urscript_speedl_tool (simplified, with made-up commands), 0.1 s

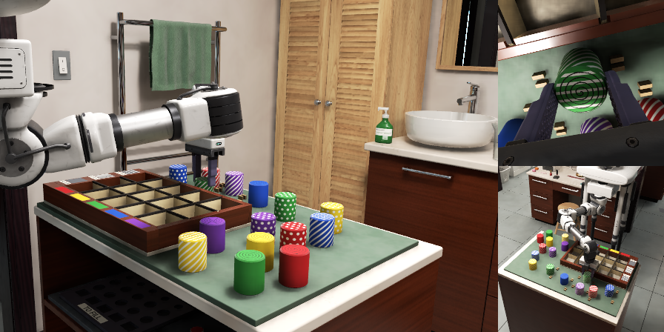R -111 333 1324, 0 100 0, -71 0 71, 50. Base. Camera 405, 1 22 98, 100 -3 0

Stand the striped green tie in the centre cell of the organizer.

speedl(in_tool([0.000, 0.000, 0.000, 0.00, 0.00, 0.00]), a=5)
rq_move(153)
set_base([0.000, 0.000, 0.00])
